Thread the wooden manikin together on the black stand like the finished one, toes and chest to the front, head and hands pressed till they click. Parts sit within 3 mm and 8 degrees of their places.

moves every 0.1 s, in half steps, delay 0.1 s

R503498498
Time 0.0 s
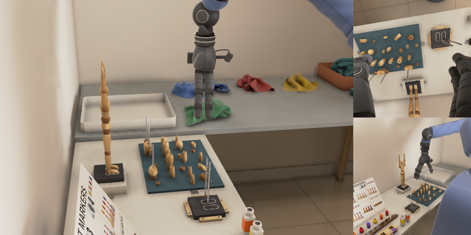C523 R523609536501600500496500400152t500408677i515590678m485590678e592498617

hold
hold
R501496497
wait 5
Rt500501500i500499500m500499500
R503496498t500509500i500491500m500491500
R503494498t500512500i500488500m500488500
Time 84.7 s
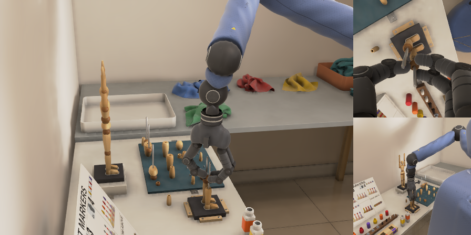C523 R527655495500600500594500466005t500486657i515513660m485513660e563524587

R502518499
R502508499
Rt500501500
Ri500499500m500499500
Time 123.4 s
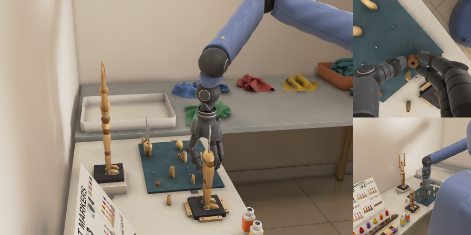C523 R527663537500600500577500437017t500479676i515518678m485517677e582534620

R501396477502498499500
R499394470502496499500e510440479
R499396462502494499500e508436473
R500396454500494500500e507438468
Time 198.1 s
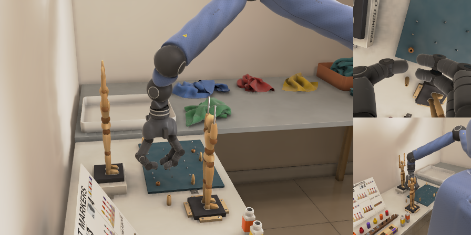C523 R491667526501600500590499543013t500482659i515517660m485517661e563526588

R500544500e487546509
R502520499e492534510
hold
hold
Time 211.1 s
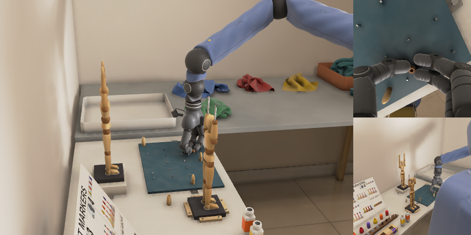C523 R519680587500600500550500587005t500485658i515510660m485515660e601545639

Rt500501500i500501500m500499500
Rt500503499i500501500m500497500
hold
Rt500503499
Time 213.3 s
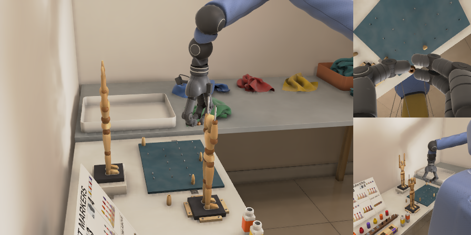C523 R521634555499600500555500583003t500486659i515508659m485514661e598513623

R505420426500506500500
R505420426499506498500e495442450
R505422426499504498500e499424438
R505418422500504500500e497432439
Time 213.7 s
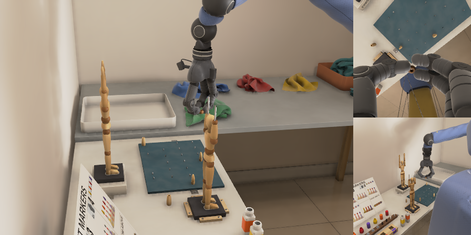C523 R522617540499600501559500581003t500486659i515508659m485514661e597498611

R507422421500504500500e494454448
R506426423499504498500e492464452
R505426422499504498500e500448440
R506434423500504500500e506438431
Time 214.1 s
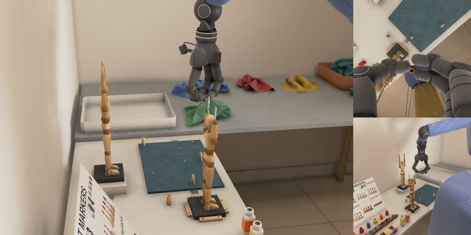C523 R522600523499600501561500579003t500486659i515508659m485514661e596487598

R505444426500504500500e503452440
R506462441500504500500
R504486459
R503500479
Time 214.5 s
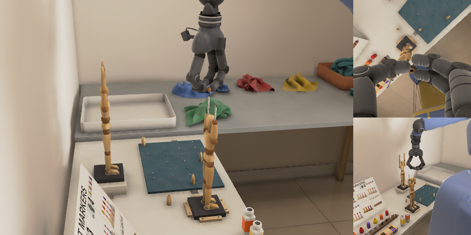C523 R523590509499600501563499577003t500486659i515508659m485514661e596479588

R502502492
hold
Rt500503499m500496498
hold
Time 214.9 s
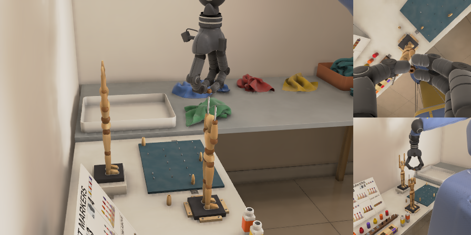C523 R523591508500600501564499577003t500486659i515508659m485514661e596479588

hold
R502508499
R502516499
R502516499
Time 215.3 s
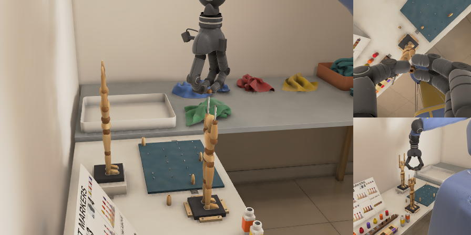C523 R523592508500600501564499577003t500486659i515508659m485514660e595481588

R501512497
R502510496
R502512496
R503524498
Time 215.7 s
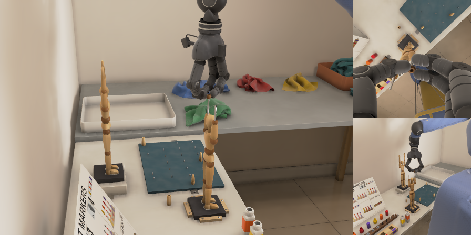C523 R523595508500600501563499577003t500486659i515508659m485514660e593482589

R502536499500502500500
R501542497
R501538497e485520506
R503528498e491514504
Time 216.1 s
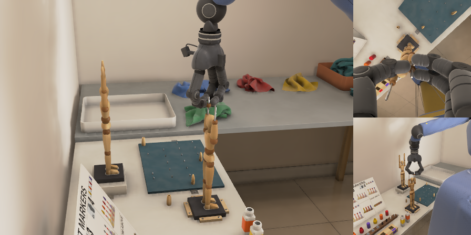C523 R523604508500600501564499577003t500486659i515508659m485514660e590486589

R505516497
R502506496
Rt500502499m500497498
Rt500501500m500499500
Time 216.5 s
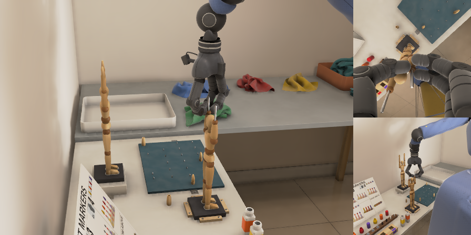C523 R524607508500600501564499577003t500486659i515508659m485514660e589487590

Rt500499500i500501500m500501500
Rt500497500i500503500m500502500
Rt500496500i500504500m500503500
Rt500495500i500505500m500504500
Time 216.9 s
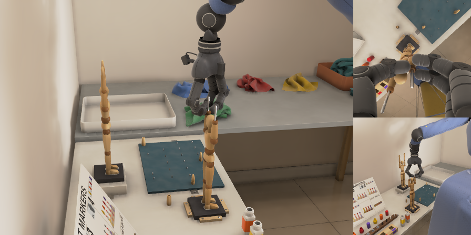C523 R524607508500600501564499577007t500484659i515510659m485516660e589488590

Ri500503500
Rt500499500i500505501m500501500
Rm500499500
hold
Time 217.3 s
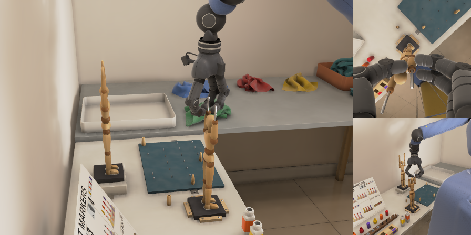C523 R524607508500600501564499577013t500481659i515515659m485518660e589488590

Ri500502501
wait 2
R496482505t500499500i500502500m500501500
R491472516
R480482538
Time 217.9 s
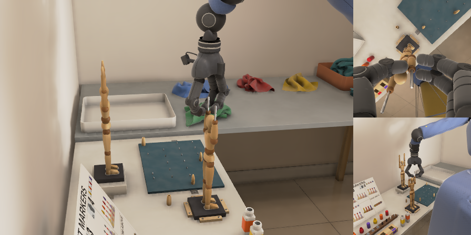C523 R523605509500600501564500577014t500481659i515517660m485518660e591486590

R468502560
R458522577
R452538583e499528534
R452548586e495532532
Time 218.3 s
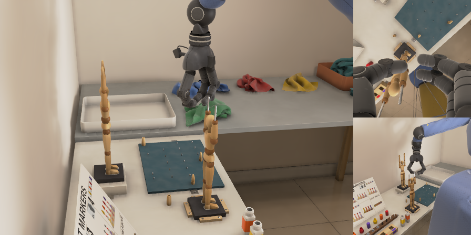C523 R515607523500600500564500577016t500480659i515518660m485518660e591491597

R456550581e493536532
R455554579e490540531
R456556578501498502500e487542528
R456556578e486542526
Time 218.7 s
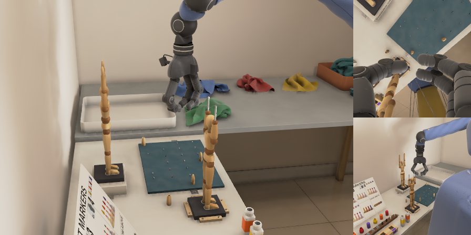C523 R505619541500600500564500577016t500480659i515518660m485518660e589498603

R458558577501500502500e485548527
R455560576e480572538
R457562575e479576536
R458564577e481562525
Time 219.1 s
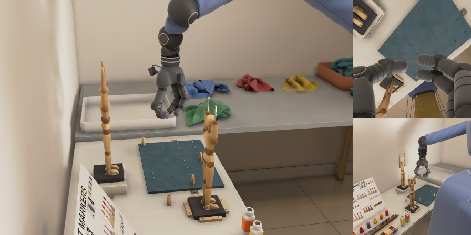C523 R495633559500600500564500577016t500480659i515518660m485518660e586511610

R458560574501500502500e481566525
R459562571e480576528
R458566574e479570519
R458566574e478564510
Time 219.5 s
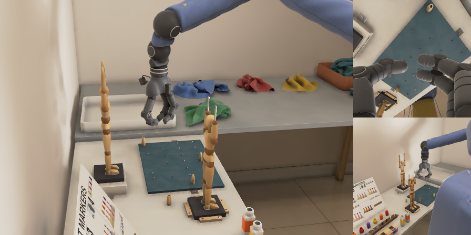C523 R486647576501600500563500577016t500480659i515518660m485518660e582525614

R459564571e478578515
R461564567e478576510
R464564561e477566501
R473550542e478546493
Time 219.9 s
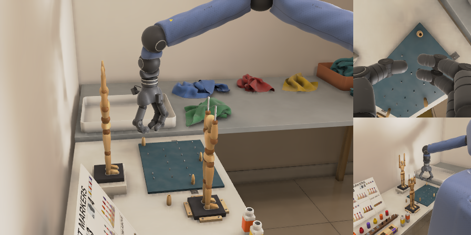C523 R478662591501600500563500577016t500480659i515518660m485518660e577539616

R484534526
R494514509
hold
R501496497
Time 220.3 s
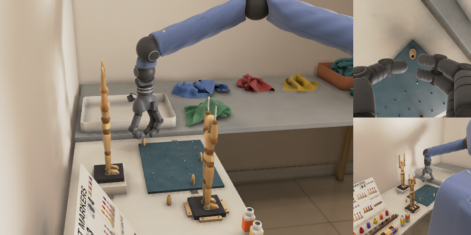C523 R474669597500600500564500577016t500480659i515518660m485518660e576542615

hold
R501498497
R498508501
R497520502
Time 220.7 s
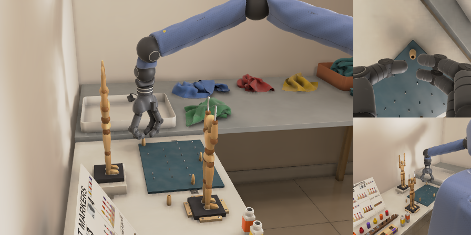C523 R474670597500600500564500577016t500480659i515518660m485518660e575543615

R498532501498500501500e491544504
R500538500e495554511
R502530499e493542504
R503518498e492528498
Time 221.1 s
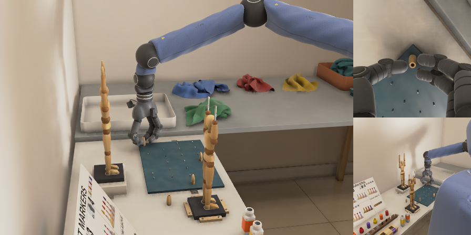C523 R474678598500600499563501577016t500480659i515518660m485518660e575550617

R502504496e492516496
R502500499
hold
R502498499t500506500i500495500m500495500
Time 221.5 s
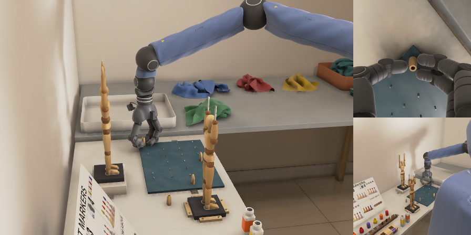C523 R474679598500600499563501577016t500480659i515518660m485518660e575551617

hold
Ri500495500m500495500
Rt500499500i500500499m500495500
Rm500495500
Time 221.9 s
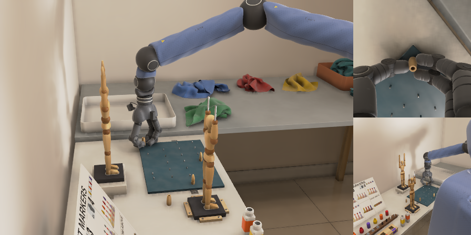C523 R474679597500600499564501577007t500484659i515515661m485513660e575551617

Ri500500499m500495499
Rt500501499m500500499
Rt500503498i500498499m500500499
Rt500504498i500497499m500500499
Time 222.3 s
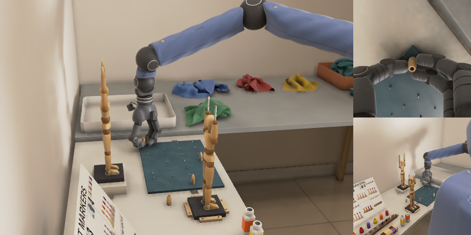C523 R474679598500600499563501577007t500484658i515516660m485510659e575551617

hold
hold
Ri500497499m500499500
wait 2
R502486499i500496499
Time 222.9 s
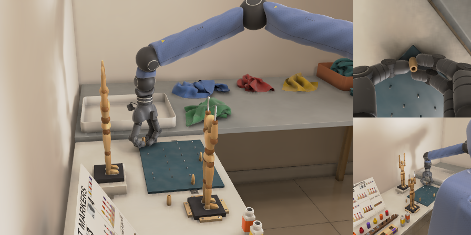C523 R474679598500600499563501577005t500485658i515516660m485509659e575551617

R502476496
R507462488
R513452479
R523436463
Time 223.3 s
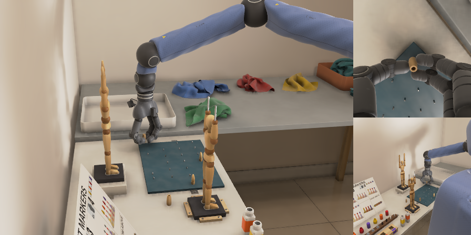C523 R475672596499600500563501577005t500485658i515515660m485509659e577547618

R532428444
R538422435
R541422429
R543422428
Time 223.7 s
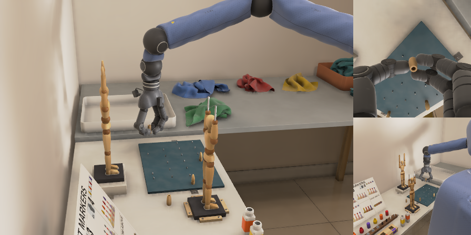C523 R482657583499600500564501577005t500485658i515515660m485509659e581537620

R543424425
R543428425e508454487
R542428423e508434476
R544426422e508432473
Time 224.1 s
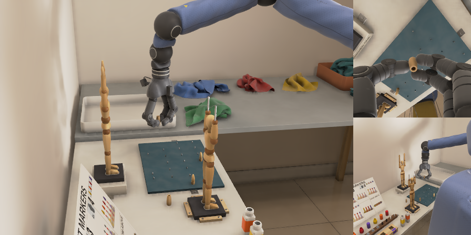C523 R491641567499600500564501577005t500485658i515515660m485509659e585526618

R545426424e507448478
R546432425e509444474
R545432424e511432466
R545428421e509442467
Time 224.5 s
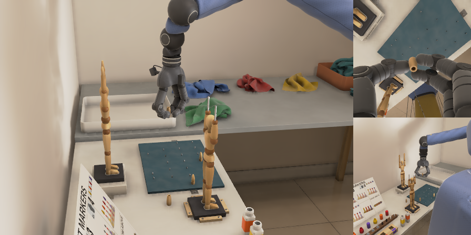C523 R500626551499600500564501577005t500485658i515515660m485509659e588511612

R545430421e508456473
R544434422e511446466
R545432421e516432455
R545432421t500502500i500496498m500499500e515444461
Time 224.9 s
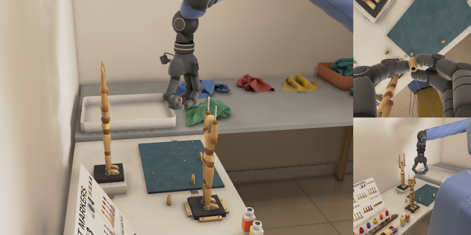C523 R510612535499600500564501577005t500485658i515515660m485509659e591498605

R546432418e509458467
R545434421e507466471
R544436419e506468469
R544442422e508464466
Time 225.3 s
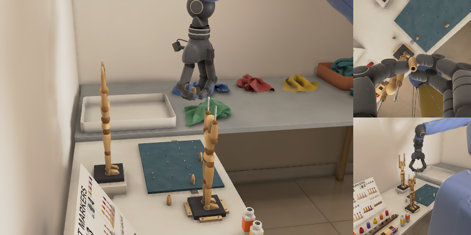C523 R519598518499600500564501577004t500485659i515515660m485508659e594488597

R543448428e520446455
R533464441e517454462
R524480460e505480479
R511492480
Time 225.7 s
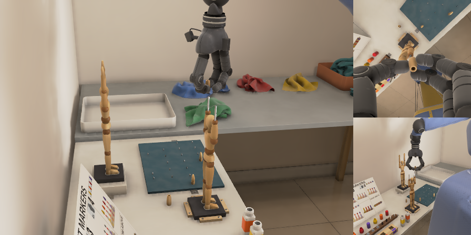C523 R526590506499600500564501577004t500485659i515515660m485508659e597479589

R503498493
Ri500495497
hold
hold
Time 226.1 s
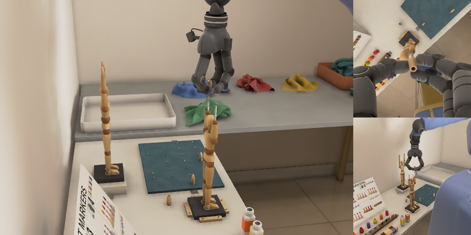C523 R527590505499600499564501577004t500485659i515515660m485508659e597479589

hold
hold
R502498496
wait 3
R502508499
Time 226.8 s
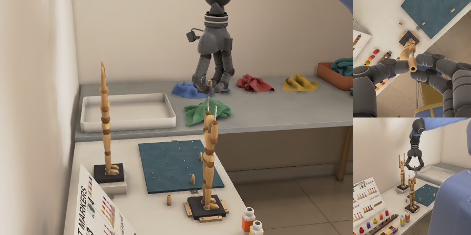C523 R527590505499600499564501577004t500485659i515515660m485508659e597479589

R501516497
R501518497
R502516496
R502516496
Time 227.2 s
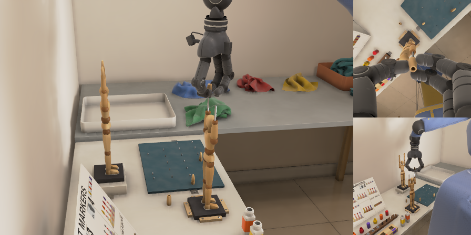C523 R527594505499600499564501577004t500485659i515515660m485508659e595481589

R502520496
R502530499
R502540499
R502534496
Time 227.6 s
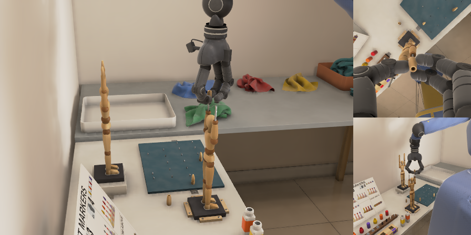C523 R527600505499600500564501577004t500485659i515515660m485508659e592485590

R502522496
hold
Ri500496498
Rt500501500i500499500
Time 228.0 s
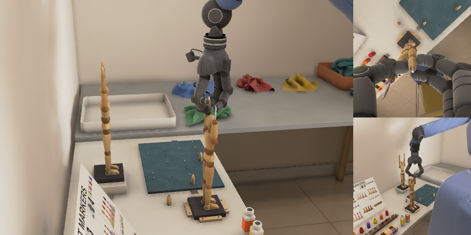C523 R527604505499600500564501577004t500485659i515515659m485508659e590486591

Rt500499500i500501501m500501500
Rt500498500i500503501m500503500
Rt500496499i500504500m500504500
Rt500495500i500505500m500505500
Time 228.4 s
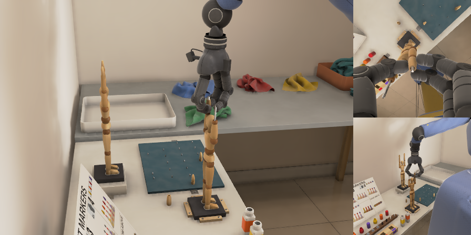C523 R527604505499600499564501577007t500483659i515517660m485509659e590486591

Rt500497500i500503500m500506501
R501498497i500499500m500506501
Ri500499500m500505501
hold
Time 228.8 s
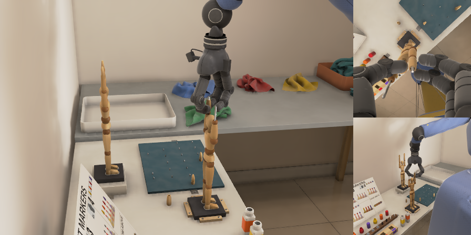C523 R527604505499600499564501577015t500480659i515519660m485516660e590486591

Rm500502500
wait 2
R502478496e511490498
R501456497e518478495
R492438496500498500500e519474489
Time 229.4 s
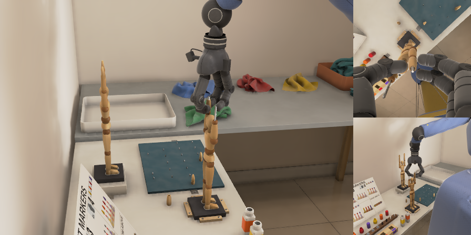C523 R527601505499600499564501577017t500480659i515519660m485518660e593484590

R479436495e512476482
R458458492500496500500e495486472
R443490491502494499500
R433530490502494499500
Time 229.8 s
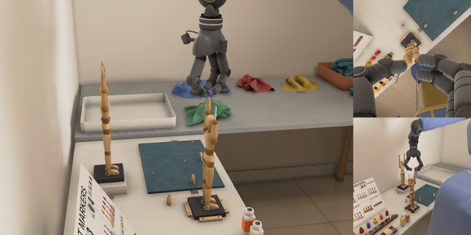C523 R520591504500600499562501579017t500480659i515519660m485518660e592480584

R428560491500494500500
R437580489501494502500
R451590492501494502500
R466596492e449556489
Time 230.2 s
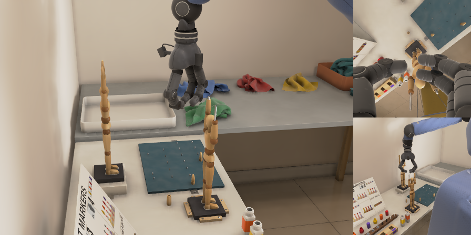C523 R506605503501600500558499581017t500480659i515519660m485518660e580490578

R475602495499498503500e452558494
R485606496e455562501
R493606497
R499608498
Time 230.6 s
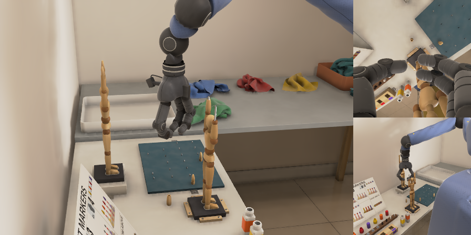C523 R501627502501600500557500582017t500480659i515519660m485518660e570502577

R501608497
R502608496
R503604498e466564496
R502598496
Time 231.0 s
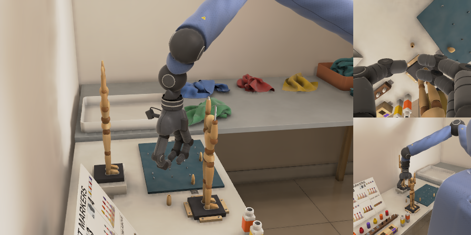C523 R500652502501600500557500582017t500480659i515519660m485518660e562516577

R503588498
R502568499
R500546500
R502522499
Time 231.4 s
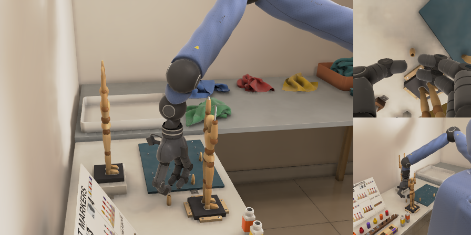C523 R501669502501600500557500582017t500480659i515519660m485518660e558526576

hold
hold
R501498497
hold
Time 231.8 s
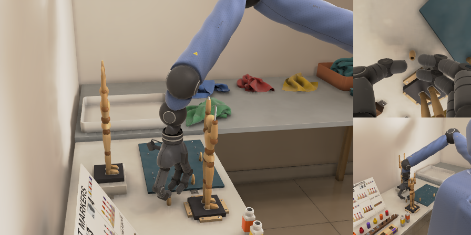C523 R501671502500600500557500582017t500480659i515519660m485518660e557527576

hold
hold
R500498500
hold
hold
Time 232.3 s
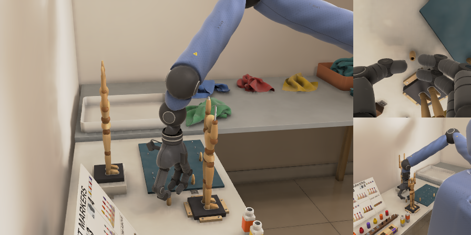C523 R500671502500600500557500582017t500480659i515519660m485518660e557527576

hold
R503512498
R503528498
R502536499
R499532498
